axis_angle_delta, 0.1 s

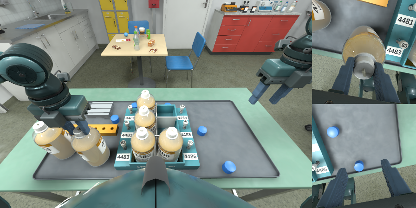R 385 -333 276, 0 0 -100, 0 -100 0, 54. L 314 231 217, -1 0 -100, 1 -100 0, 31. Base. Head 0 45. Camera 111 0 531, 71 0 -71, 0 -100 0

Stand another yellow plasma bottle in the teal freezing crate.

right position: 0.0 0.0 0.0; rotation: 0.46 -0.88 0.08 0.1
left position: 0.0 -0.1 5.9; rotation: -0.10 -0.99 0.05 0.5; gripper: 0.1
base: 0.0 0.0 0.0
